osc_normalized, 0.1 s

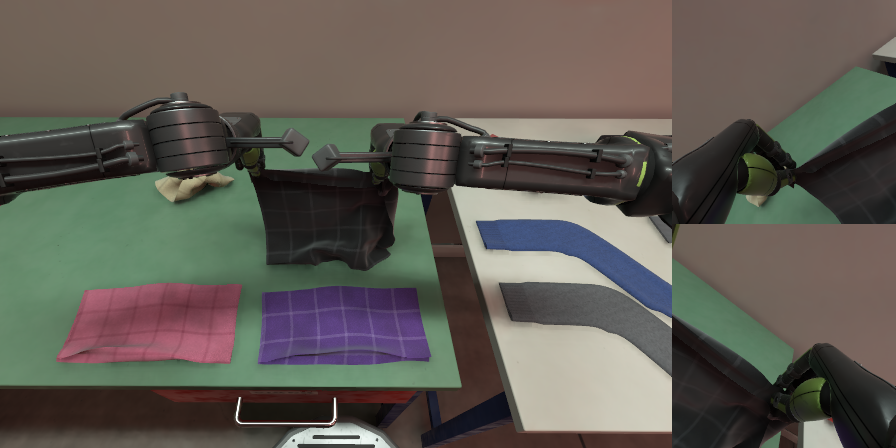R 510 -70 1020, 25 1 -97, 97 1 25, 0, tips 18 40 125, 22 53 126, 4 47 125, -13 47 122, -28 49 109. L 512 136 1037, 24 1 -97, -97 -2 -24, 0, tips 15 -39 126, 22 -52 126, 4 -50 126, -13 -47 121, -28 -49 109. Base. Head 0 52. Camera 99 1 1403, 62 0 -79, 0 -100 0

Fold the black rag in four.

[0.053, 0.006, -0.037, 0.001, 0.021, 0.002, 1.00, 0.000, 0.000, 0.000, 0.000, 0.000, 0.000, 0.000, 0.000, 0.000, 0.000, 0.000, 0.000, 0.000, 0.000, 0.000, 0.059, 0.001, -0.035, 0.002, 0.022, -0.001, 1.00, 0.000, 0.000, 0.000, 0.000, 0.000, 0.000, 0.000, 0.000, 0.000, 0.000, 0.000, 0.000, 0.000, 0.000, 0.000, 0.000, 0.000, 0.000, 0.000, 0.000]
